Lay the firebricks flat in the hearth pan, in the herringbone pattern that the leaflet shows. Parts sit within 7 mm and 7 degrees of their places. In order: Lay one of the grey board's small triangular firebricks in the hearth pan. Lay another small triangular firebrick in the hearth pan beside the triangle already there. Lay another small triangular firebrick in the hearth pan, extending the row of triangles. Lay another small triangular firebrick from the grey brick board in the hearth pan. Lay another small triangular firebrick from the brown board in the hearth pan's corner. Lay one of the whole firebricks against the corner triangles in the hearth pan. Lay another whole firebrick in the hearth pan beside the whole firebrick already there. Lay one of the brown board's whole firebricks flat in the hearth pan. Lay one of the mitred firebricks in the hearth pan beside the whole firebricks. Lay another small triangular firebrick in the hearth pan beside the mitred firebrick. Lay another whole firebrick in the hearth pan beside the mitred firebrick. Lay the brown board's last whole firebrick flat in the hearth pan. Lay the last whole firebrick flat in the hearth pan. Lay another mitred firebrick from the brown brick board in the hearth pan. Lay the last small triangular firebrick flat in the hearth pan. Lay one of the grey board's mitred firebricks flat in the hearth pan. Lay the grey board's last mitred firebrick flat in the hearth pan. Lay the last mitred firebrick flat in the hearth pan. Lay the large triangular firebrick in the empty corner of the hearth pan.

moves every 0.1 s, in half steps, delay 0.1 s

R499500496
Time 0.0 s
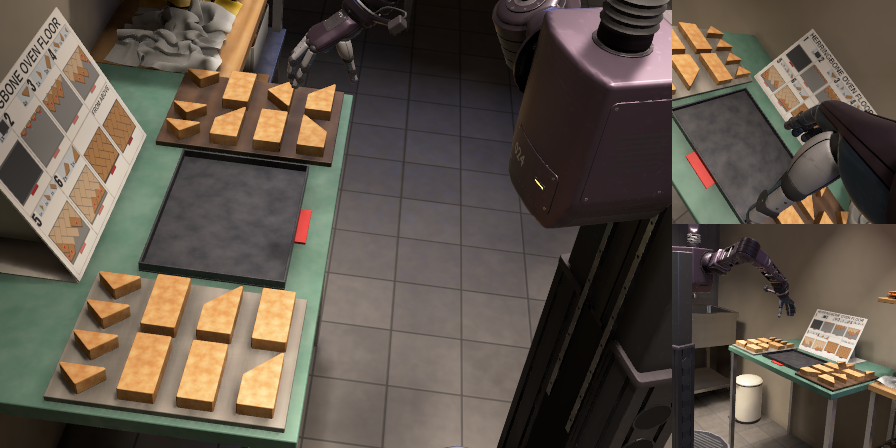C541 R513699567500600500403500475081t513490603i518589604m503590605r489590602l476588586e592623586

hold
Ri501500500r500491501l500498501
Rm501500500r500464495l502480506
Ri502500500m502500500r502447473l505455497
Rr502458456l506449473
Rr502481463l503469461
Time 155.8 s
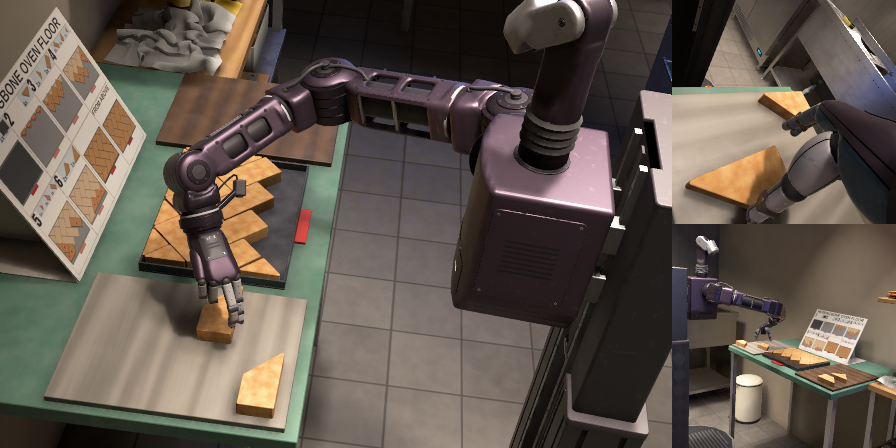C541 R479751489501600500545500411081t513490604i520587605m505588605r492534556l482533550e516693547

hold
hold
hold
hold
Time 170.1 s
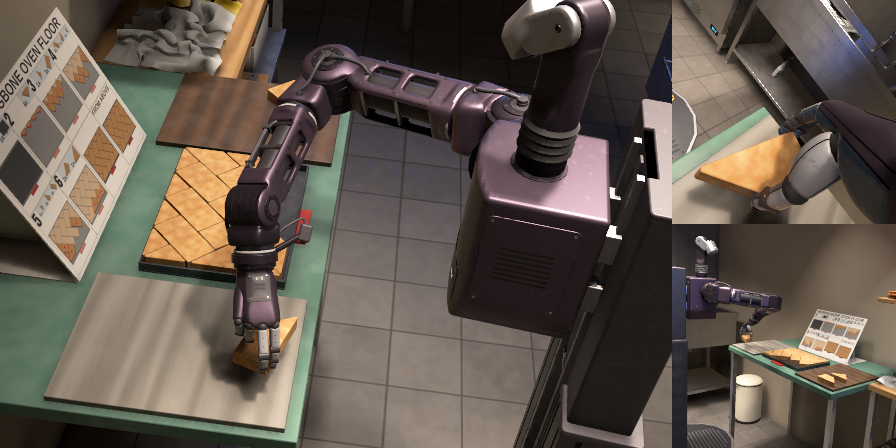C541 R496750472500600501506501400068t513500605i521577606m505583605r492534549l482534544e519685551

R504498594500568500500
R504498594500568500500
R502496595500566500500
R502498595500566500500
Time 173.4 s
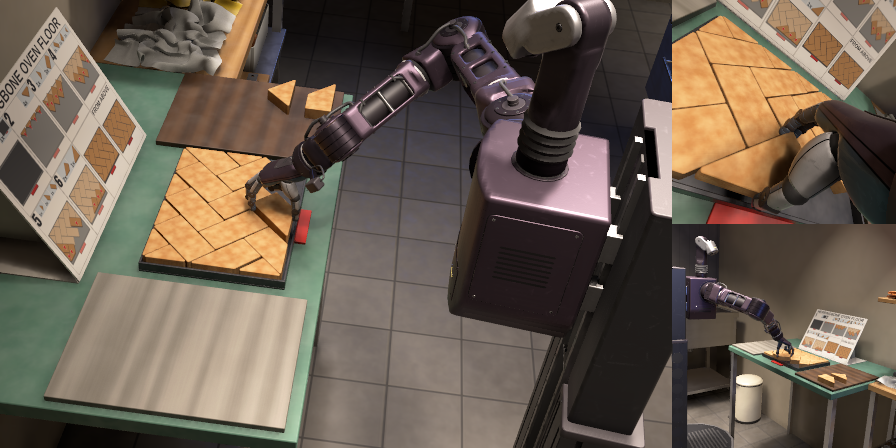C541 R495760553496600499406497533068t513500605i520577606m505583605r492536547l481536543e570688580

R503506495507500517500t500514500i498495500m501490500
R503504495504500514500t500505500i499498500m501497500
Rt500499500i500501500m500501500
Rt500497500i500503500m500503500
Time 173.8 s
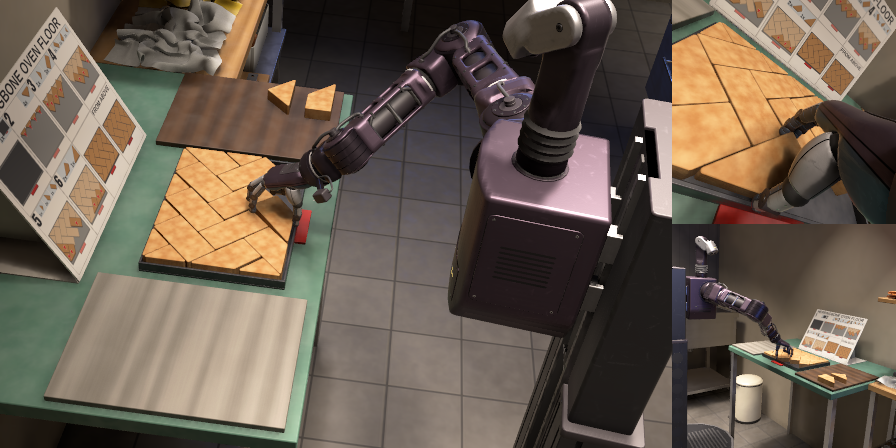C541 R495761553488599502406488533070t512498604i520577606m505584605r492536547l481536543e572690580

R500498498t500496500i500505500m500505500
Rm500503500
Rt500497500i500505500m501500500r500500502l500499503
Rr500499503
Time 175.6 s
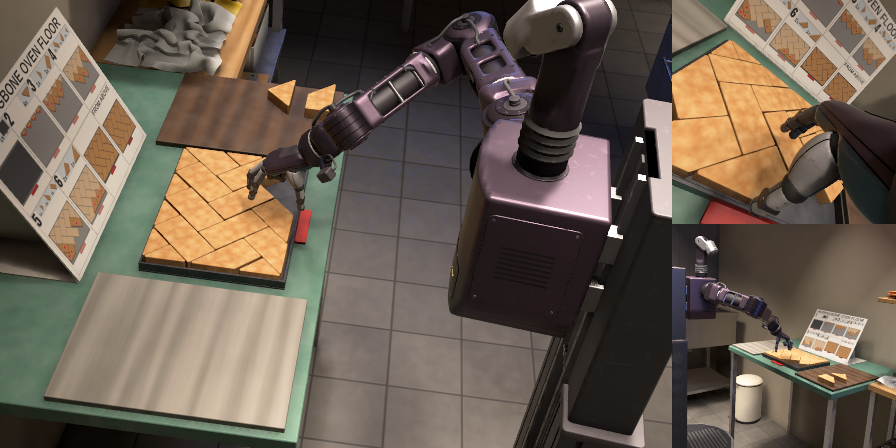C541 R496751550497600501401497516072t513498604i520582606m506582605r492534555l482533550e574684581

R513498466503438495500t500505500i500499500m500497500
R515500465504436497500t500501500i500499500m500499500
R515500465502434500500i500499500
R515500465502434500500e500488502
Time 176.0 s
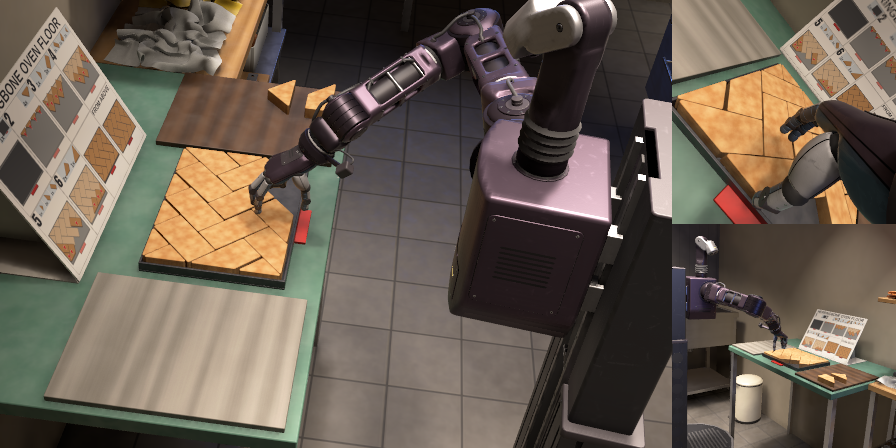C541 R500751544500600503404500472067t513500604i520580605m505579605r492534555l482533550e576683582

R517500465502436502500
R515498465502436502500
R515500463502436502500
R515500463502434500500
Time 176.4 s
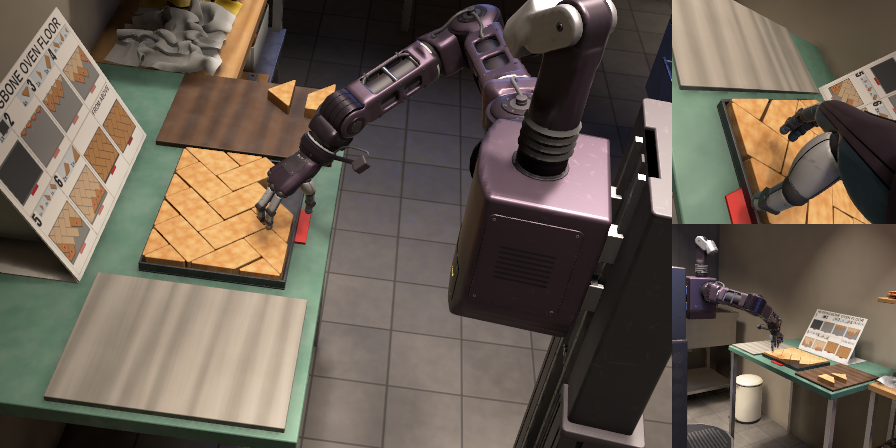C541 R502750538498600504420500440067t513500604i520579605m505579605r492534555l482533550e574682582

R515500463502434500500
R517500465500434502500
R517500465500434502500
R517500465500436502500
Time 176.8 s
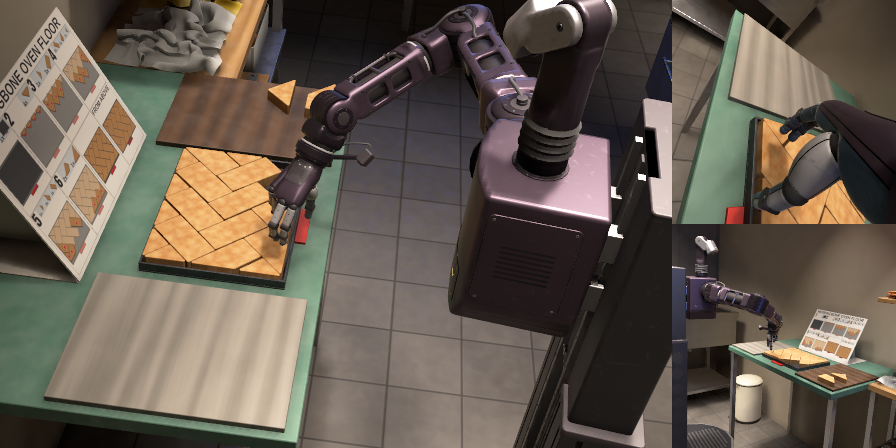C541 R505751532495600503452500412067t513500604i520579605m505579605r492534555l482533550e570683581

R515500465502436502500e463500495
R515500465502436502500
R515500465500434502500
R515500465500434500500
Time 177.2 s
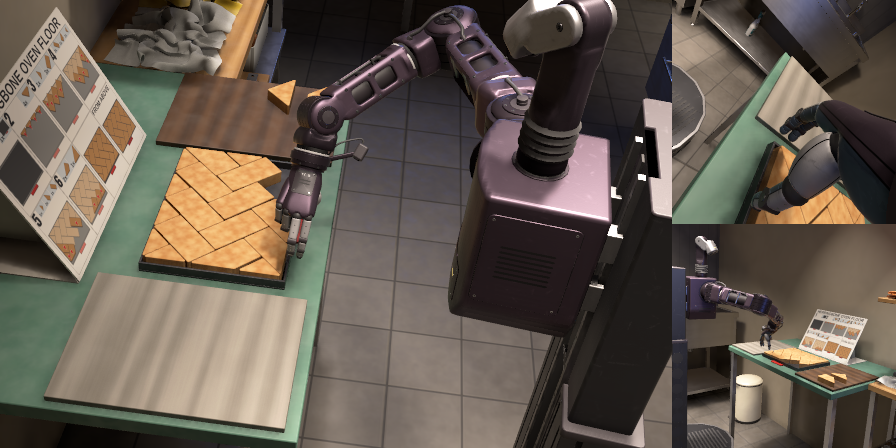C541 R508751526493600501492501400067t513500604i520579605m505579605r492534555l482533550e562683580

R515500465500436500500
R515498465500436502500
R515500465500436502500e449502483
R515500465500436502500e447498482
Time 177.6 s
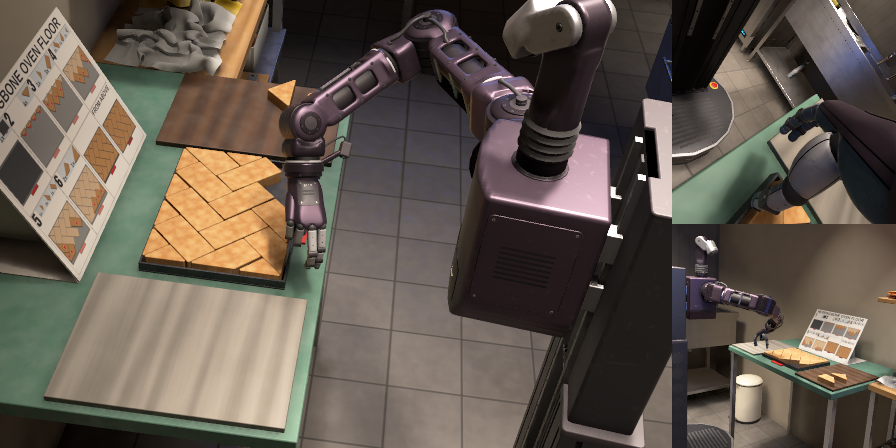C541 R511751520492600498533501406067t513500604i520579605m505579605r492534555l482533550e553685577

R515500465500436500500
R515500467498436500500
R515500467498438500500
R515500467498442502500e450496473
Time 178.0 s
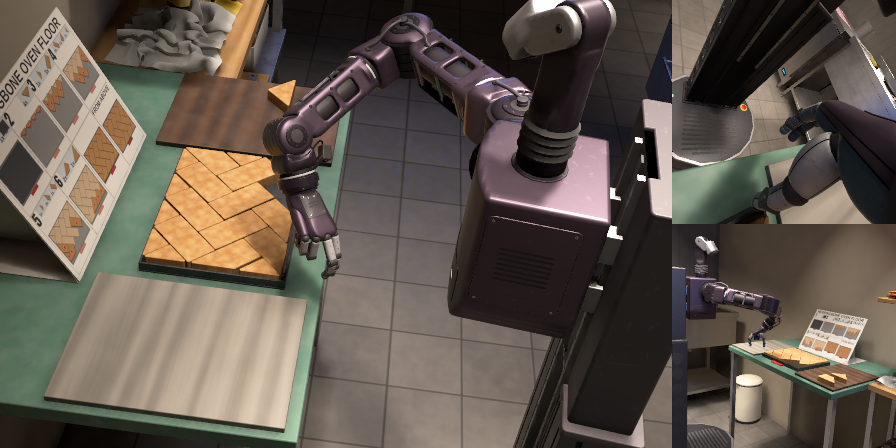C541 R514751514493600494568500427067t513500604i520579605m505579605r492534555l482533550e543685572

R512500474500452502500e452480475
R509498480500466500500e463478479
R504498489500480500500e478486487
hold
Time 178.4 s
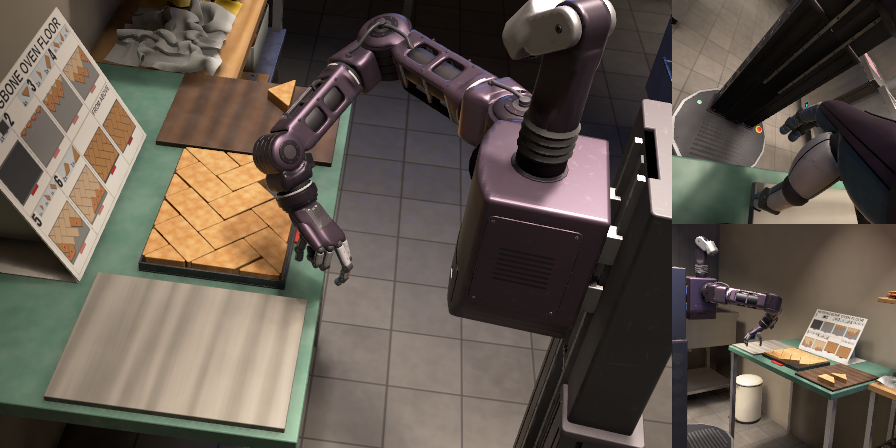C541 R516751509495599491587500450067t513500604i520579605m505579605r492534555l482533550e536682568

R502500498
hold
hold
hold
B500497501
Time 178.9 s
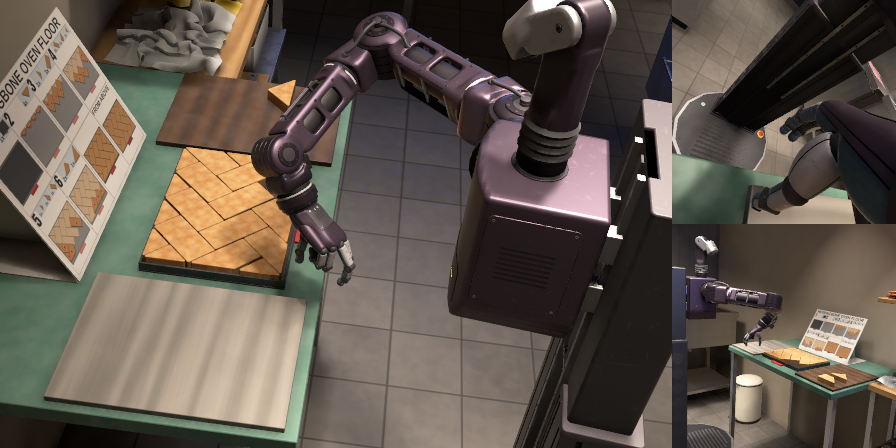C541 R516751509494599491587501451067t513500604i520579605m505579605r492534555l482533550e536682568

B500492503
B499487505
B499481506
B498475508
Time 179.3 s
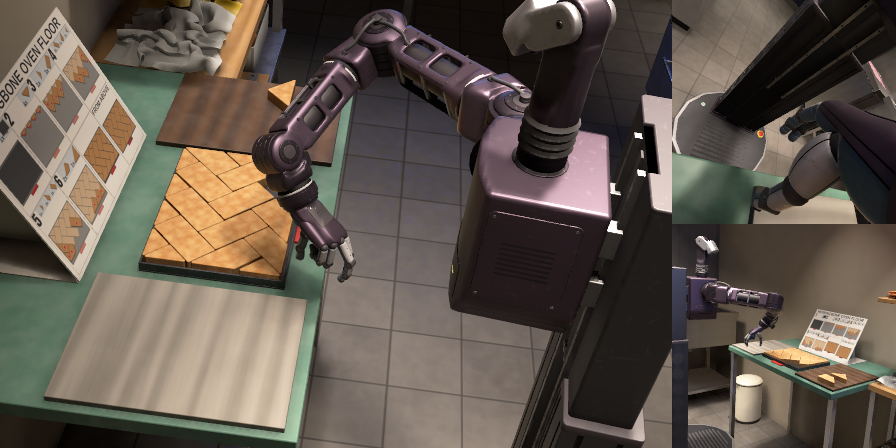C541 R517751513495599491588501452067t513500604i520579605m505579605r492534555l482533550e536682572

B498470510
B498465512
B499460513
B498455515
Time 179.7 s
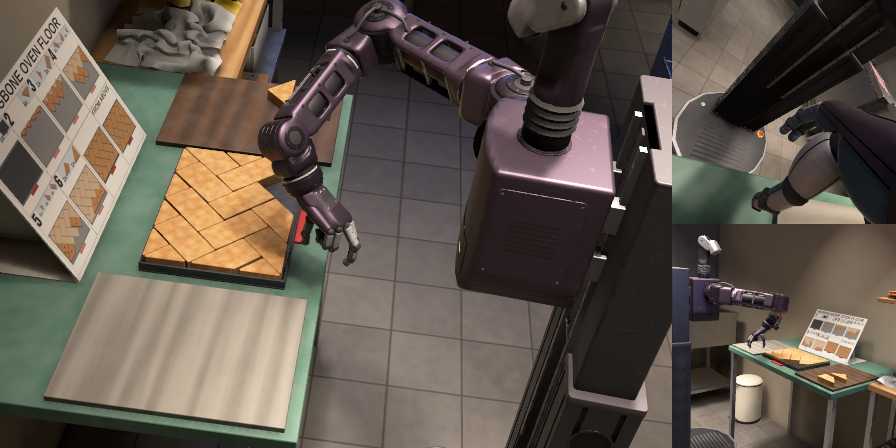C541 R519751524495599491589501455067t513500604i520579605m505579605r492534555l482533550e536682584

B498451517
B498447518
B498444519
B497440520
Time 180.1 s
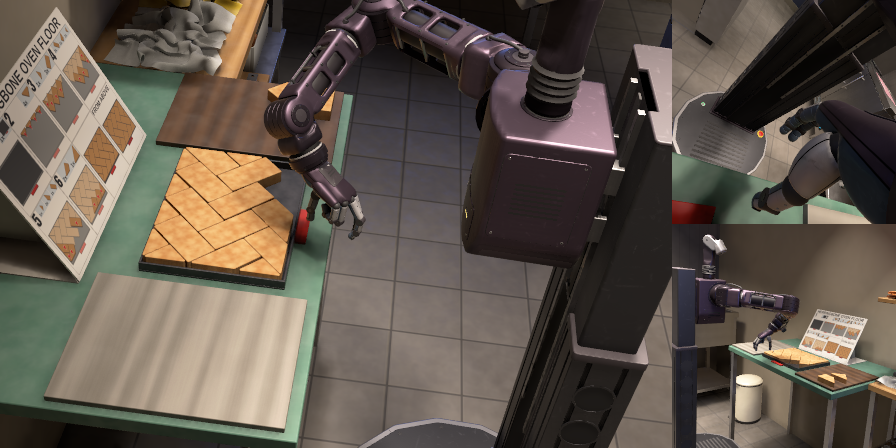C541 R521751541495599491592501460067t513500604i520579605m505579605r492534555l482533550e535682602

B497437522
B497435522
B498434522
B498431523
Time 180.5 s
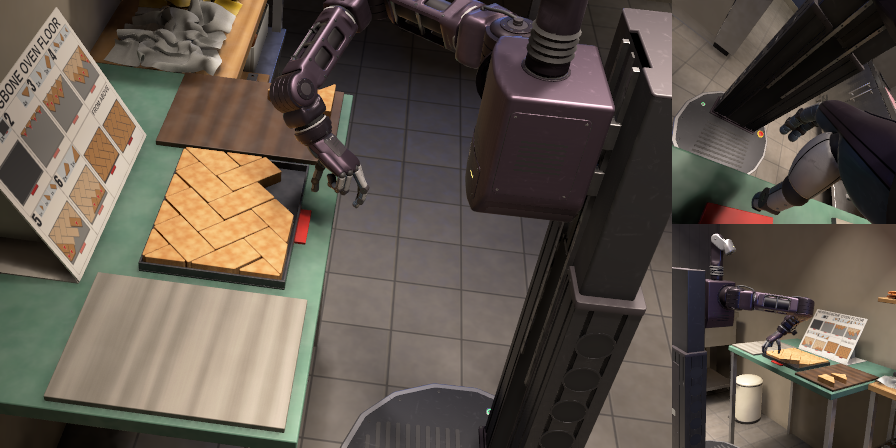C541 R522751563496599491594501465067t513500604i520579605m505579605r492534555l482533550e532682624

B497430524
B497431524
B497430524
B498431523
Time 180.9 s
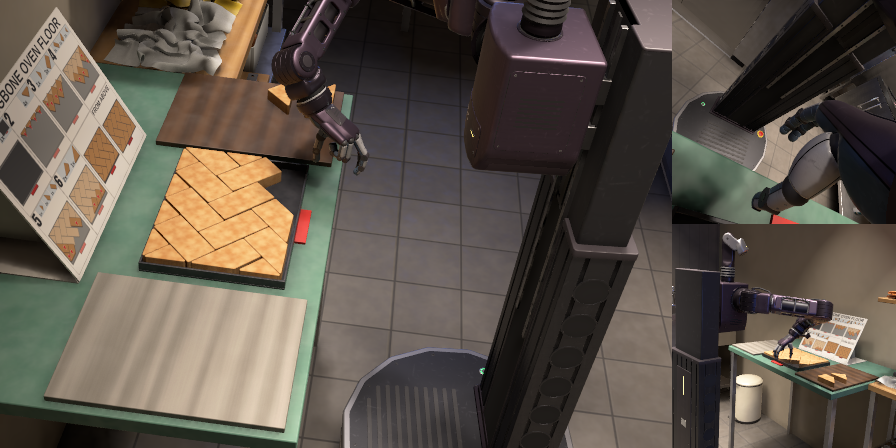C541 R522751589496599490596501473067t513500604i520579605m505579605r492534555l482533550e528682647

B497432523
B498433523
B497435522
B498437521
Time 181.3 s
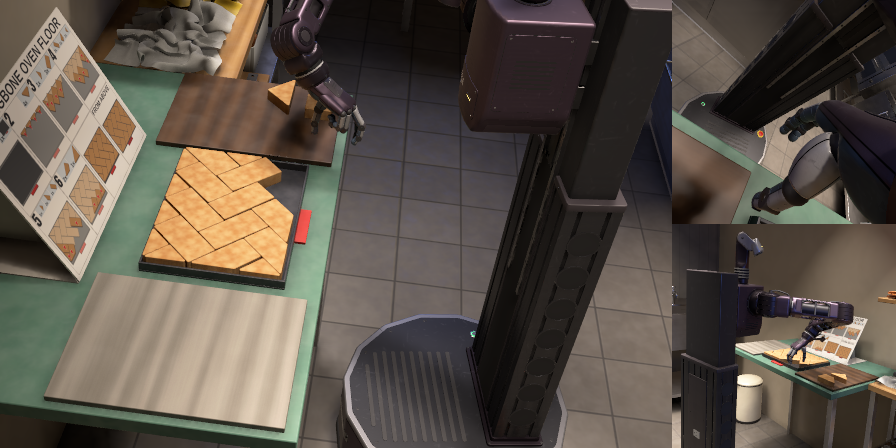C541 R521751608497599490598501478067t513500604i520579605m505579605r492534555l482533550e522682670

B497441520
B498444519
B497448517
B498450517
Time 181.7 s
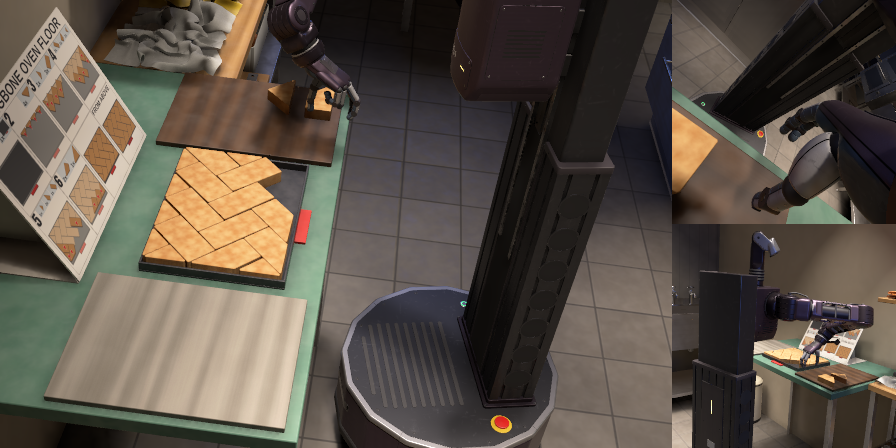C541 R518751627498599490599501484067t513500604i520579605m505579605r492534555l482533550e517682688

B498455515
B498460514
B498465512
B499470510
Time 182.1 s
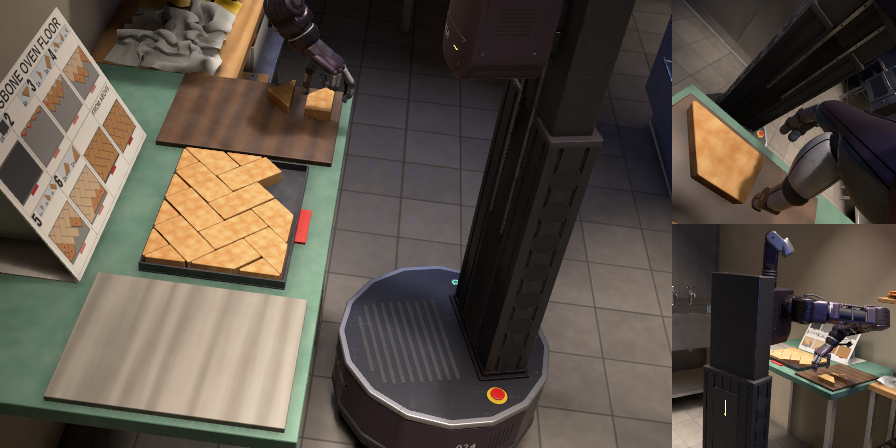C541 R516751640498599490599501488067t513500604i520579605m505579605r492534555l482533550e512682702

B499476508
B499481506
B499486505
B500492503
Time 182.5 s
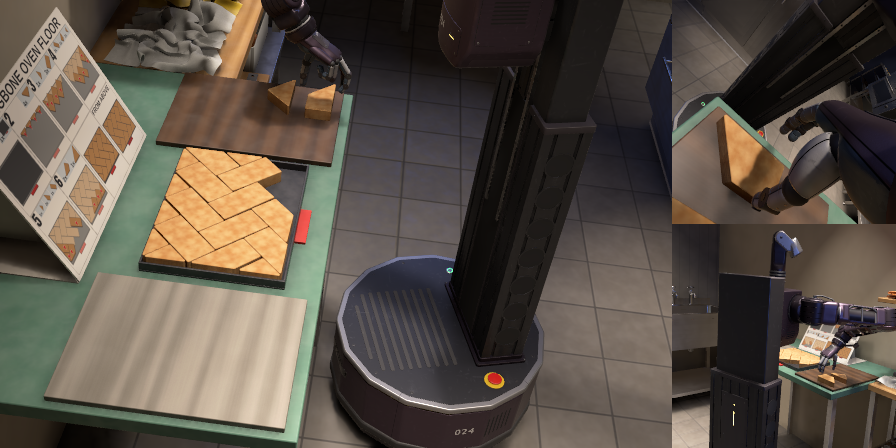C541 R514751647498599490599501490067t513500604i520579605m505579605r492534555l482533550e509682708

hold
hold
hold
hold
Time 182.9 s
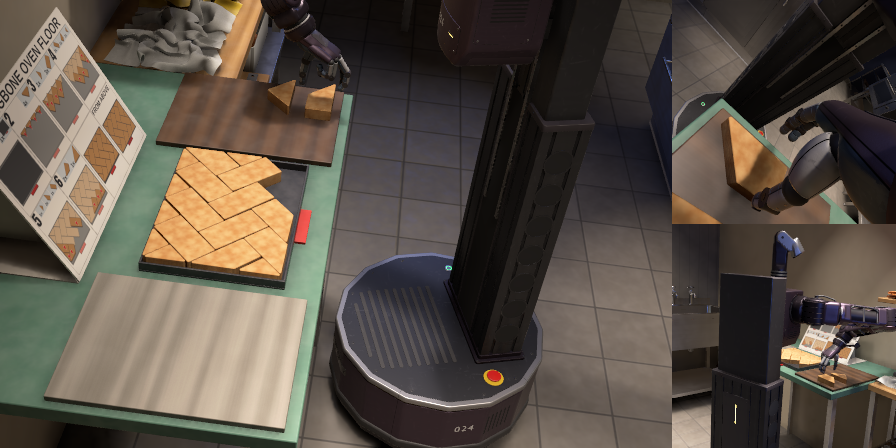C541 R514751647498599490599501490067t513500604i520579605m505579605r492534555l482533550e509682709

hold
R500526500
R498552500
R498558500500498498500
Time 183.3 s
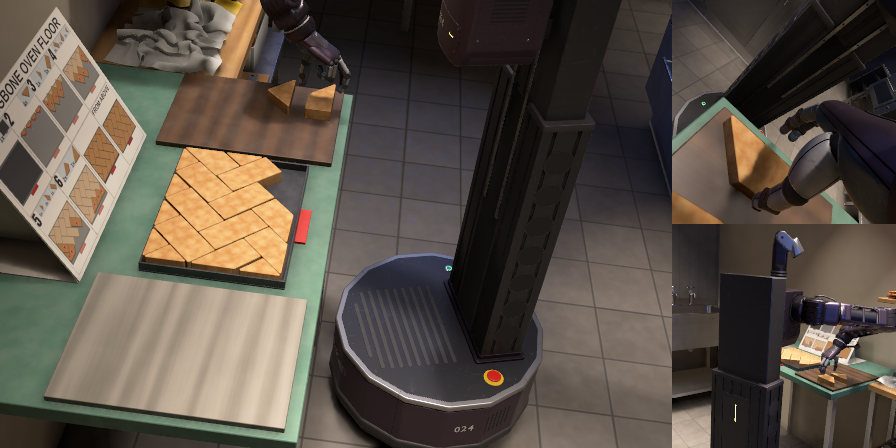C541 R514757647498599490599500490067t513500604i520579605m505579605r492534555l482533550e509685708

R500542500t500506500i500493500m500494500
R502522500t500512500i500487500m500488500
Rt500512500i500487500m500488500
Rt500501500i500499500m500501500
